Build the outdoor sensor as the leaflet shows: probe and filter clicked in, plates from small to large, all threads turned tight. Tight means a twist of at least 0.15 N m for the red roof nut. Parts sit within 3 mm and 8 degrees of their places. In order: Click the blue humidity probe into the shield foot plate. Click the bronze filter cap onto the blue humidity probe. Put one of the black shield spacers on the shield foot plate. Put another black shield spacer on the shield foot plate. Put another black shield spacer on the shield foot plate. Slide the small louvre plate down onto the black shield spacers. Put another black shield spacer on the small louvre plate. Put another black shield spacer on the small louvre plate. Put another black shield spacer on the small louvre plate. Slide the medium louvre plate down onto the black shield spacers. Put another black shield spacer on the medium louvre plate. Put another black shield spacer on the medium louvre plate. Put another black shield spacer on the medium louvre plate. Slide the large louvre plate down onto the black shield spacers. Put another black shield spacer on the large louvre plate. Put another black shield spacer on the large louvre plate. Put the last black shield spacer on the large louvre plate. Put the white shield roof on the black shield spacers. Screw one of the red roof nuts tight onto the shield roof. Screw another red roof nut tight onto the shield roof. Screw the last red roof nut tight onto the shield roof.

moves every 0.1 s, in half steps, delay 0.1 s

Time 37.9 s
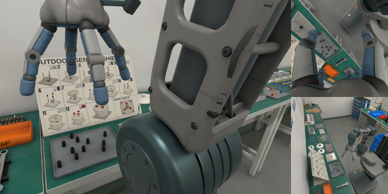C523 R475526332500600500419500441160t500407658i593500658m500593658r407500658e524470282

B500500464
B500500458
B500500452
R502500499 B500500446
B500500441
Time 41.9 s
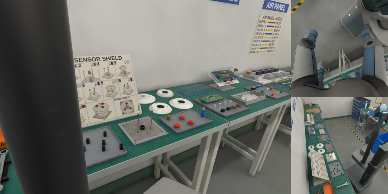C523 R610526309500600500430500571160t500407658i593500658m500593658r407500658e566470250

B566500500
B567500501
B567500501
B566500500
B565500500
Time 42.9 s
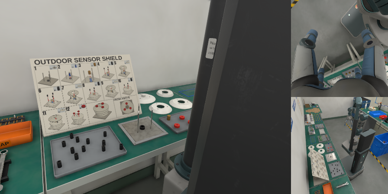C523 R659526357500600500429500571160t500407658i593500658m500593658r407500658e616470299

B528500500
B519500500
B510500500
B503500502
B500500508
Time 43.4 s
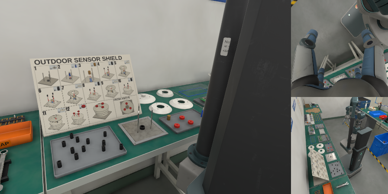C523 R667526366500600500429500571160t500407658i593500658m500593658r407500658e625470309

B499500517
B500500526
B500500534
R501500502 B500500541
B500500548
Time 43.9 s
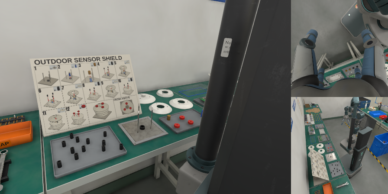C523 R663526373500600500423500564160t500407658i593500658m500593658r407500658e626470312

B500500555
B500500561
B500500565
B500500570
R498500501 B500500574
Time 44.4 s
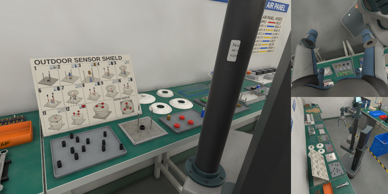C523 R649526389500600500411500545160t500407658i593500658m500593658r407500658e627470321

B500500577
B500500579
B500500581
B500500581
B500500580
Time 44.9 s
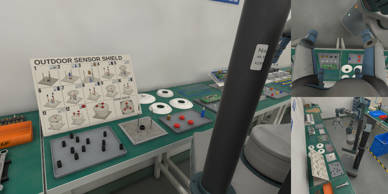C523 R625526405500600500401500516160t500407658i593500658m500593658r407500658e625470334

B500500578
B500500576
B500500573
B500500568
B500500563
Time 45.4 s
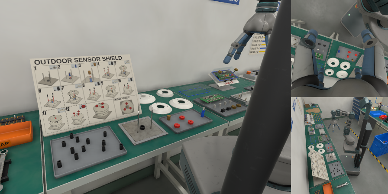C523 R598526413500600500401500487160t500407658i593500658m500593658r407500658e619470345

B500500557
B500500550
B500500543
R502500499 B500500536
B500500528
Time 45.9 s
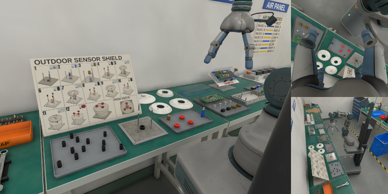C523 R579526414500600500405500468160t500407658i593500658m500593658r407500658e613470352

B500500520
R501500502 B500500512
R503500501
hold
R500500500
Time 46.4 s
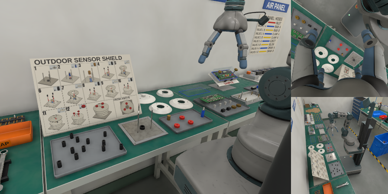C523 R575526414500600500407500462160t500407658i593500658m500593658r407500658e610470354

hold
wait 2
Ri501500500r499500500
Ri507500497r493500497
Ri517500491r483500491
Ri519500489r481500489
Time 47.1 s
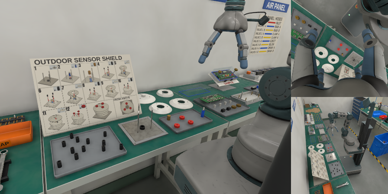C523 R575526414500600500407500463160t500407658i597500656m500593658r403500656e610470353

Ri522500485r478500485
Ri517500488r483500488
Ri512500491r488500491
hold
hold
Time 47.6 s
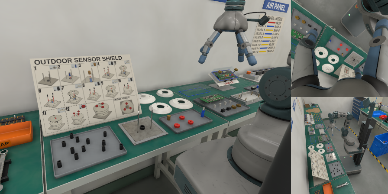C523 R575526414500600500407500463160t500407658i623500639m500593658r377500639e610470353

hold
hold
Re510500499
hold
R500500500t500507500m500493500
R501506504500502500500t500512500m500488500
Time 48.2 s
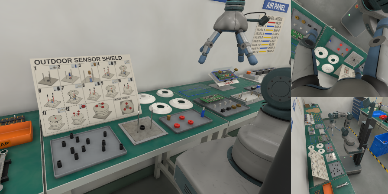C523 R575526414500600500407500463160t500407658i624500638m500593658r376500638e612470353

R500514508500506500500t500511500e490508495
R501520510500508500500t500511499m500489499e486508496
R498526513500510500500t500511500m500489500e486504502
R500532519500514500500t500511500m500489500e488498508
R501538523502516499500t500512500m500488500
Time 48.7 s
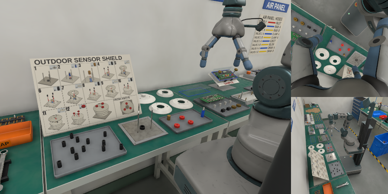C523 R575531417500600500405499469131t500426658i624500638m500576658r376500638e609471353

R499542523502516499500t500511500m500489500
R501542523500516500500t500511500m500489500
R501542523500516500500t500512500m500489500
R499542523502516499500t500512500m500489500
R499544523502516499500t500512500m500489500
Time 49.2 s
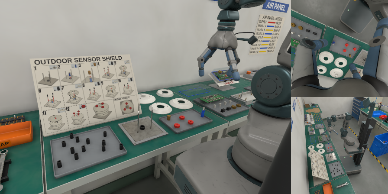C523 R575542423500600499402500482100t500441658i624500638m500561658r376500638e606469358

R501542525500516500500t500512500m500488500
R501542525500516500500t500512500m500488500
R501542523502516499500t500513500m500487500
R500542521502516499500t500513500m500487500
R500544521500516500500t500513500m500487500
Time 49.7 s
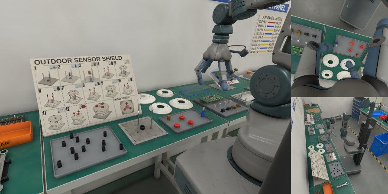C523 R575554430500600500400500499060t500463658i624500638m500542658r376500638e602468365

R500544521500514500500t500513500m500487500
R499542517500514500500t500506500m500487500
R500542513503512501500m500498499
R502542512503512501500t500513494i498500502m500481492r502500502
R501542510500510500500t500502499i500500499m500497499r500500499
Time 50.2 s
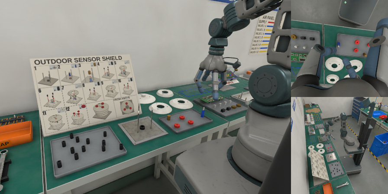C523 R575566434500600500401500512033t500475658i624500638m500527657r376500638e598468373

R500542506500510500500t500511495i498500502m500481492r502500502
R499542504502510499500t500516491i496500504m500473484r504500504
R501540502502508499500t500521487i493500506m500468478r507500506
R500536500500506500500t500495503i501500499m500505504r499500499
R501530502500504500500t500486507i504500496m500519510r496500496
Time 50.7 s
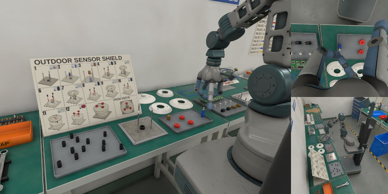C523 R575577436500600500402500520000t500491650i620500642m500504647r380500642e595469381

R500522500500504500500t500486507
R500514500e505504509
R500506500t500497501
R502502499t500500501m500501501
Rt500501500
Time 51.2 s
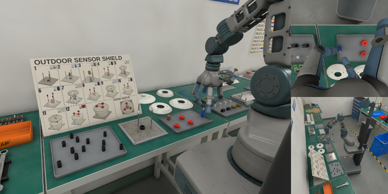C523 R575582436500600500403500523026t500477657i624500638m500522657r376500638e595470384

hold
R499502498t500506500m500495500
R497516499
R497530499t500505500m500495500
R499538498t500506500m500495500
R499536498t500506500m500495500
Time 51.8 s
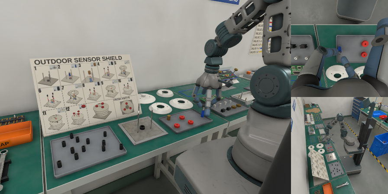C523 R575585436500600500403500522016t500483658i624500638m500518657r376500638e594471387

R500528500t500506500m500495500
R500520500t500502500m500499500
R500512500t500506496i498500502m500491495r502500502
Rt500510494i495500504m500484491r505500504
R500502500t500512492i493500506m500480488r507500506
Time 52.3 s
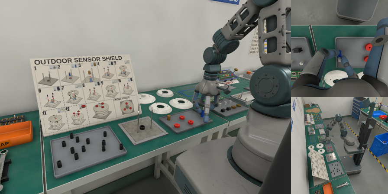C523 R575592435500600500403500523010t500487658i624500638m500516658r376500638e592473391

R500496500t500512493i493500505m500481489r507500505
R500474500i493500505r507500505
R492454496t500508496i493500505m500487493r507500505
R468454485500504500500t500505498i493500505m500492496r507500505
R442462474500506500500i493500504m500490495r507500504
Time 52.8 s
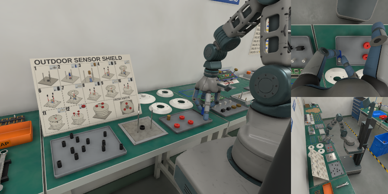C523 R574587435500600500403500523008t500488657i614500646m500515657r386500645e593471387

R420466464500508500500t500507497i493500504m500488494r507500504
R409466457500510500500t500508496i494500504m500486493r506500504
R404468454500510500500t500510495m500485492
R402468455498508501500t500511494i496500503m500483490r504500503
R402468455498508501500t500512493i494500503m500481489r506500503
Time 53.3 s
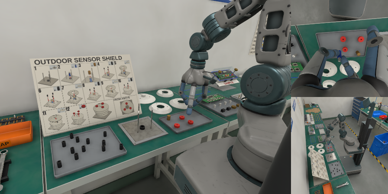C523 R554577426500600501405500530008t500487657i605500652m500515657r395500652e588469379

R402468455498510501500i493500503r507500503
R405468456500510500500t500511494i495500503r505500503
R405468456500510500500i497500502m500482490r503500502
R404468454498510501500
R404470454498508501500
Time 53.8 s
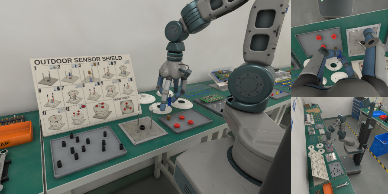C523 R528569414500600501408500539008t500488657i598500656m500515657r402500655e579468377

R407478458501508502500
R415494463501508502500
R441532472498506501500
R466566483
R486584494
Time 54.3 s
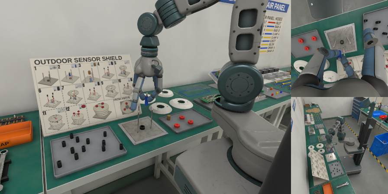C523 R505567403501600500411500546008t500488657i597500656m500515657r403500656e564469379

R498586501501500502500
R503576501
R504556501
R503530501
hold
